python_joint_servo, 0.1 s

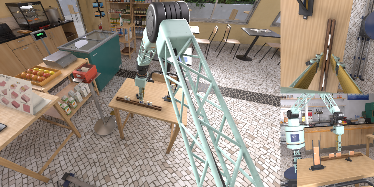R joints -30 58 83 0 40 -59, 813 456 112, 0 0 -100, -100 1 0, 32. Torso joints 205. Base. Camera 59 235 880, 70 22 -68, 30 -95 0
arm.servo_j([-0.527, 1.004, 1.449, -0.001, 0.690, -1.035])
arm.gripper.move(0.032)
torso.move(0.205)
base.move(0.000, 0.000, 0.000)

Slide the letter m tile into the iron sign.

arm.servo_j([-0.527, 1.007, 1.449, 0.000, 0.687, -1.036])
